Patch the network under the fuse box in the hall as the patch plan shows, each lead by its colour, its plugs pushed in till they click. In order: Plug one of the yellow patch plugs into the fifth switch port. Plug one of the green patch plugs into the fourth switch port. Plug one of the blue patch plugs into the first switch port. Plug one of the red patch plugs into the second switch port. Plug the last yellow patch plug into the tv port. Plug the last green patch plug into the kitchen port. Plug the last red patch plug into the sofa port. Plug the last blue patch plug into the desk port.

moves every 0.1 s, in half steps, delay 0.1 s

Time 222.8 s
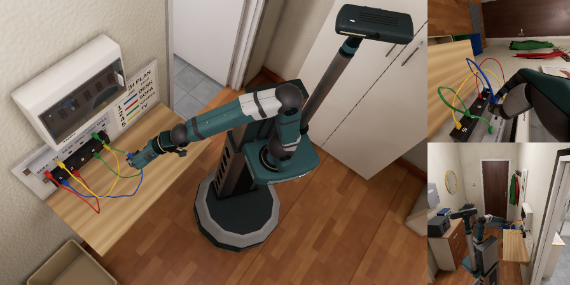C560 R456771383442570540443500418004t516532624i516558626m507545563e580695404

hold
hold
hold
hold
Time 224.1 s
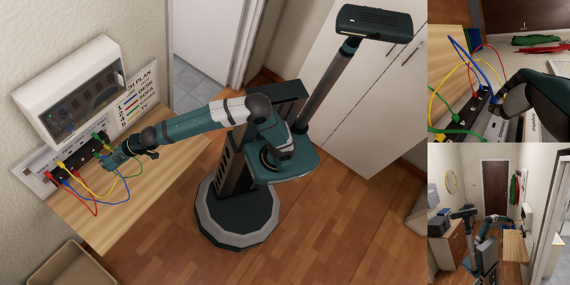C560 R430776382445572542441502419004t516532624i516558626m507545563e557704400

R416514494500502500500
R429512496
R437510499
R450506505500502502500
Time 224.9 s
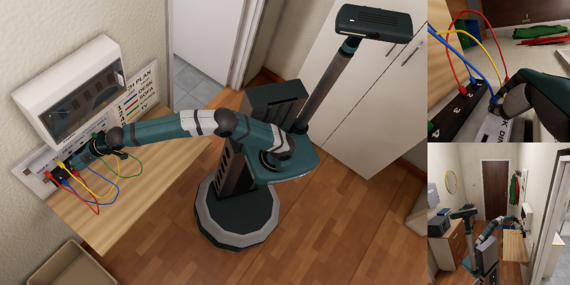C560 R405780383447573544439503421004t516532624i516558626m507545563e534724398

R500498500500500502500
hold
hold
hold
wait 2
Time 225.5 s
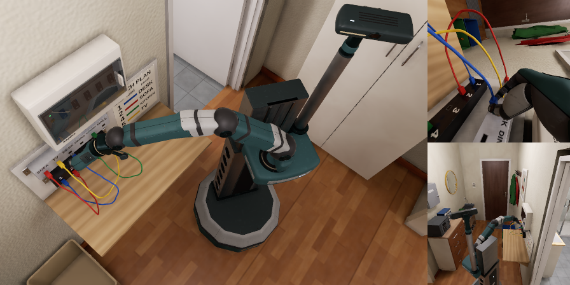C560 R405779383447572544439503421004t516532624i516558626m507545563e534724398

Rt500511497
hold
R496500501502498500500
R494500503
R495500505
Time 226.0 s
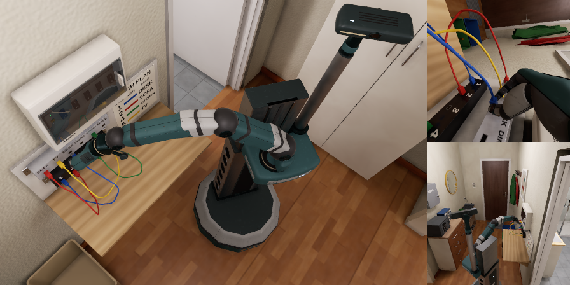C560 R405779383447572544439504421004t515532624i516558626m507545563e534725398

R495498505500500502500
R495500505
R494500503500500500500
R494500503
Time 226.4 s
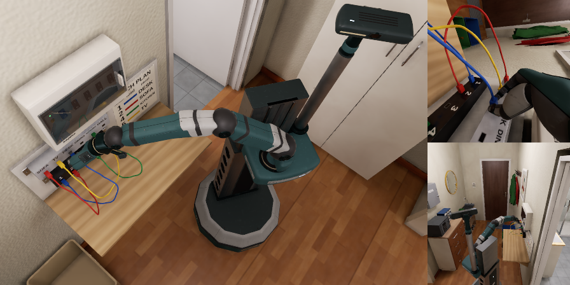C560 R403779384446571545439504421004t515532624i516558626m507545563e533726398

R497500505
R497500505500502500500
R495498505
R493500505
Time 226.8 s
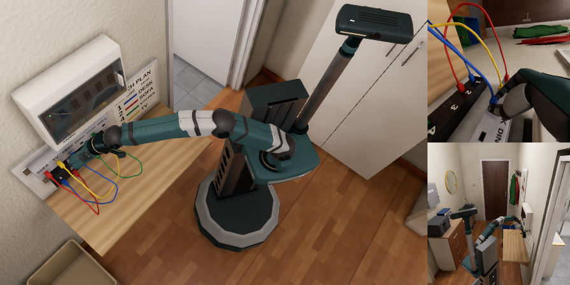C560 R403779384447572545439504421004t516532624i516558626m507545563e533726398

hold
R497502505
hold
hold
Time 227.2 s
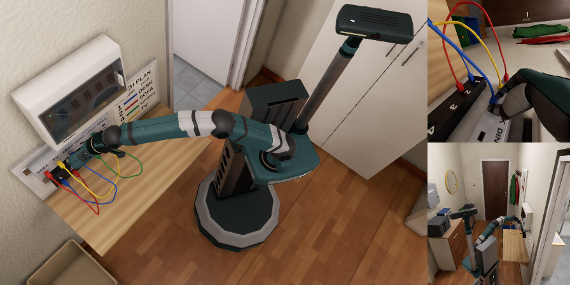C560 R402779385447572545439504421004t516532624i516558626m507545563e532727398

hold
hold
R495502507t500515495i503486495
R493502509t501524491i504477490m500500501
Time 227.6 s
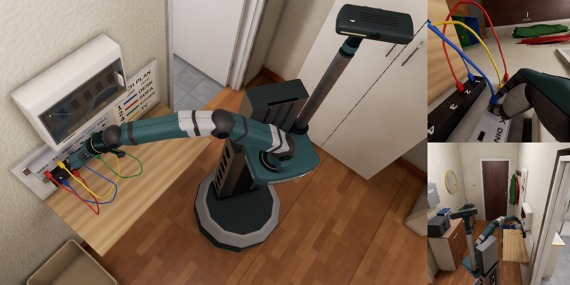C560 R402779385447572545439504421004t516532624i516558626m507545563e532727398

R490504512500502500500t501528488i505472486
R488504514t501529488i504471486
R488502514
R486500516500502500500m500500499
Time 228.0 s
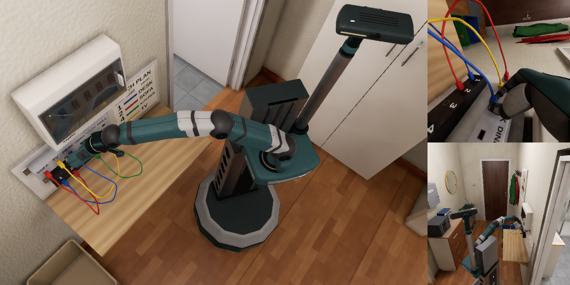C560 R401779386447572545438504421003t517534624i517558626m507545563e531728399

R484502518
R485502520
R485502520500502502500
R486502518
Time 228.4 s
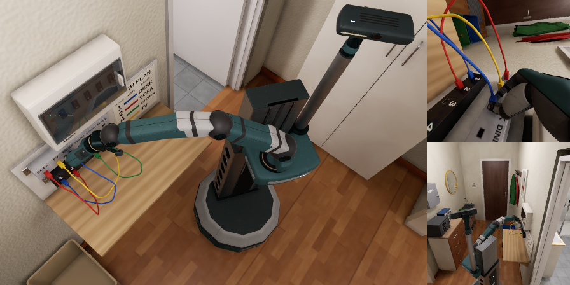C560 R400779387448572546438504422003t519534624i516558626m507545563e530730399

hold
hold
hold
hold
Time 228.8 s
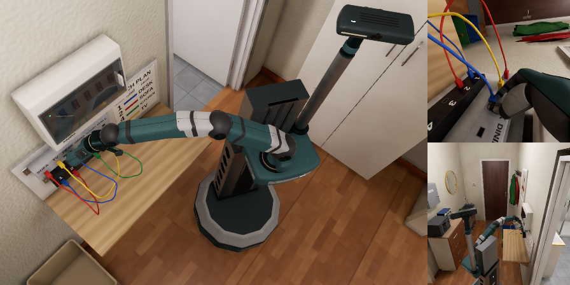C560 R400779387447572546438504422003t519534624i516558626m507545563e530730399

hold
R493502507500500500500
R500502498
R501502496
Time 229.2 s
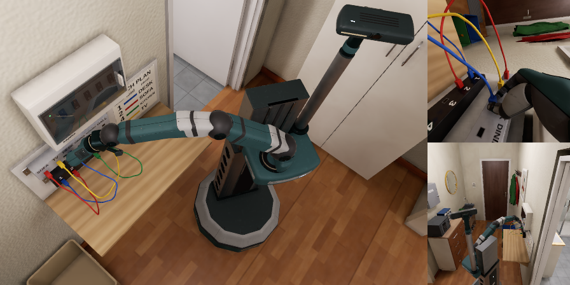C560 R400779387448572546438504422003t519534624i516558626m507545563e530730399

R502502498500500500500
R502500500
R502500498
hold
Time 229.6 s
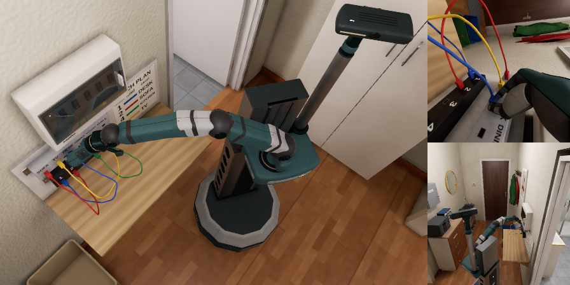C560 R401780387447572545438504422003t517534624i516558626m507545562e531729399

Rt502528488
hold
hold
R500500498t501515495i503485494
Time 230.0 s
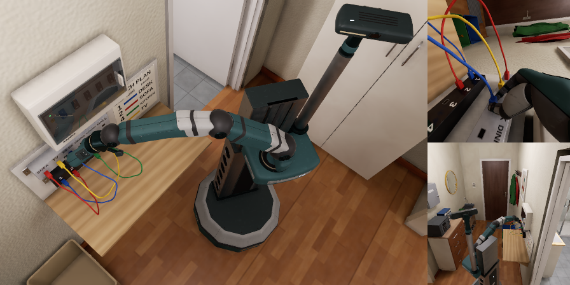C560 R401780386447572545438504422003t517534624i516558626m507545562e531729399

R500500498t500501500i500499500
R500500500t500498500i500502500
R500500500t500497500i499504500
Rt499491499i499511499m500500502
R504494497t498488499i499512499m500497504
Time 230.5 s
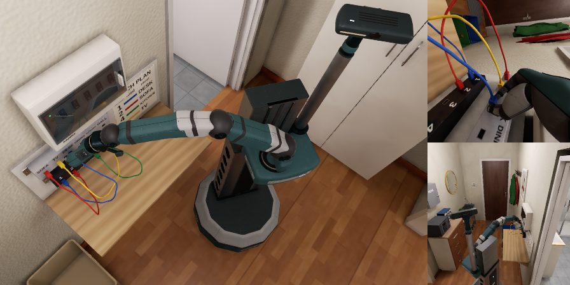C560 R400780386447572545438504422007t517530624i516560626m507545562e531729399

R520468485500498500500t499493500m500500505
R542442470500494500500t499498500i500503500m500500506
R563444461500492500500m499500506
R575460459500492500500m499500506
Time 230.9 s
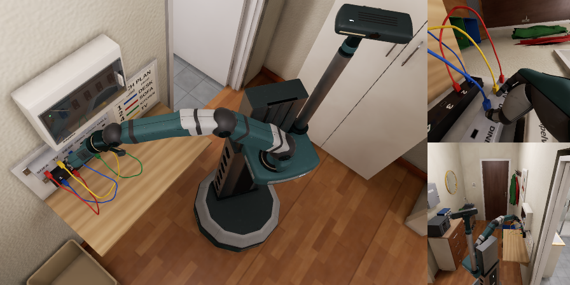C560 R403775384447572544439504421022t516521624i515572625m507544567e535723398

R581478458500492500500m500499503
R587488459500490498500m500500502
R589492459500490498500
R589492459500490498500
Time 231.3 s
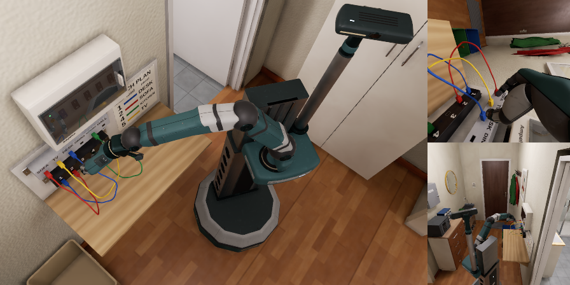C560 R422767374443571541445504416021t516522624i515572625m506543573e550709397

R587492459500490498500
R587492459500490498500
R587494459500488498500
R589494457500488498500
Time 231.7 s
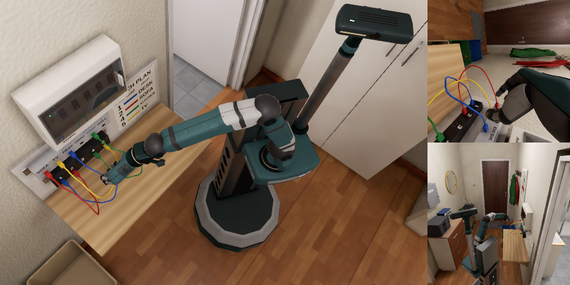C560 R439765366440571537451504413021t516522624i515572625m506543574e566700398

R589492457500488498500
R581492460500488498500
R551496475500492498500
hold
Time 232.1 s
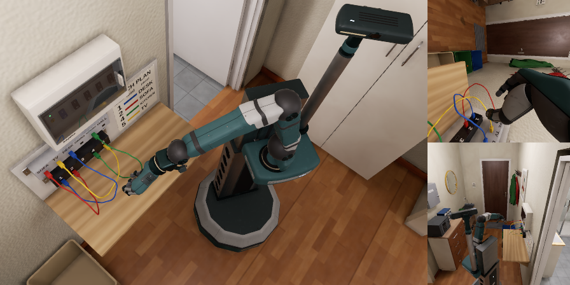C560 R460764356437571530460504408021t515522624i515572625m506543574e580695400

R499502496
hold
hold
hold
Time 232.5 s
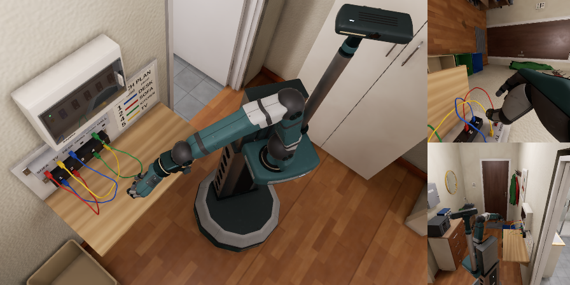C560 R462764354437572529461504408021t516522624i515572625m506543574e581695400

hold
hold
hold
hold
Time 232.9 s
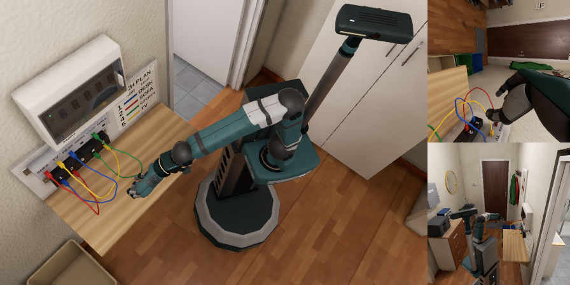C560 R462764354437572529461504408021t516522624i515572625m506543574e581695400

hold
hold
hold
hold
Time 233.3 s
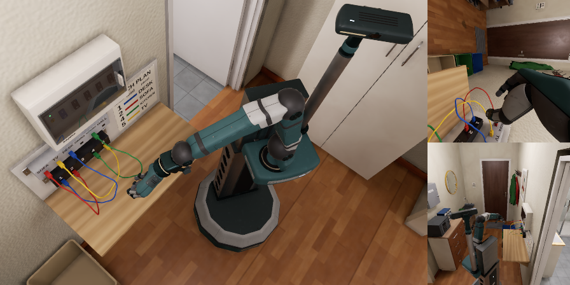C560 R462764354437572529461504408021t515522624i515572625m506543574e581695400

done
